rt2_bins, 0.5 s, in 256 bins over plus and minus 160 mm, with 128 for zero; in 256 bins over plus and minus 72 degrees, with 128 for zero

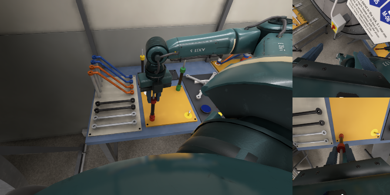R 338 -316 153, 0 0 -100, -46 -89 0, 25. L 108 322 524, 54 -2 -84, 9 -99 8, 110. Base. Head -42 48. Camera 88 -52 563, 50 -45 -74, -67 -74 0

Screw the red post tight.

0 128 128 128 128 128 40 254 128 128 128 128 128 128 0 128 128 128 128 128
